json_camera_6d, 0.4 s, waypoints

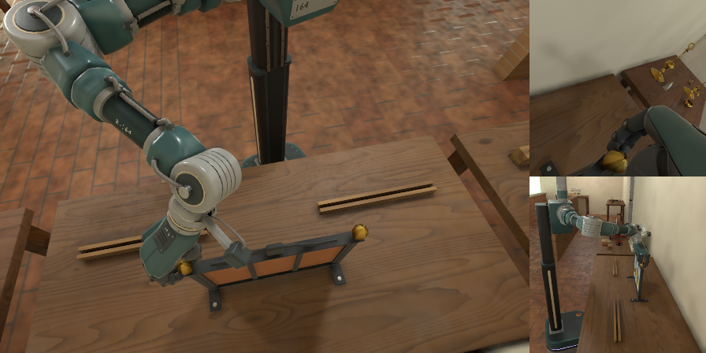R -146 164 486, 3 50 87, -82 51 -26, 20, tips 16 28 125, 24 63 125, 6 65 125, -10 43 56, -22 42 51. Base. Camera 775, -3 -50 -87
{"arm": {"position": [-0.146, 0.164, 0.486], "rotation": [0.571, 0.701, -0.427, -0.821, 0.508, -0.262], "gripper": 0.020, "thumb": [0.016, 0.028, 0.125], "index": [0.024, 0.063, 0.125], "middle": [0.006, 0.065, 0.125], "ring": [-0.010, 0.043, 0.056], "little": [-0.022, 0.042, 0.051]}, "base": [0.000, 0.000, 0.000]}

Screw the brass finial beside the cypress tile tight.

{"arm": {"position": [-0.148, 0.164, 0.485], "rotation": [-0.262, 0.841, -0.473, -0.965, -0.216, 0.151], "gripper": 0.006, "thumb": [0.017, 0.044, 0.121], "index": [0.023, 0.057, 0.123], "middle": [0.006, 0.057, 0.122], "ring": [-0.011, 0.043, 0.056], "little": [-0.021, 0.041, 0.052]}, "base": [0.000, 0.000, 0.000]}
